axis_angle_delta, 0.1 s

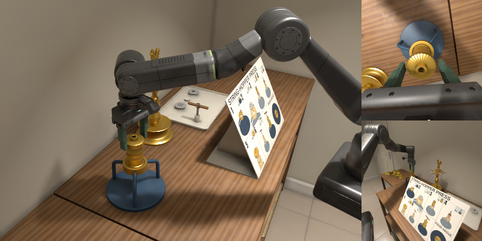R 609 452 1019, 0 -1 -100, -2 100 -1, 68. Base. Camera 16 980 1596, 53 -66 -54, -76 -65 4

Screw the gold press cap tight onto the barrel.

position: 0.0 0.0 0.0; rotation: -0.73 0.68 0.07 0.1; gripper: 4.8
base: 0.0 0.0 0.0
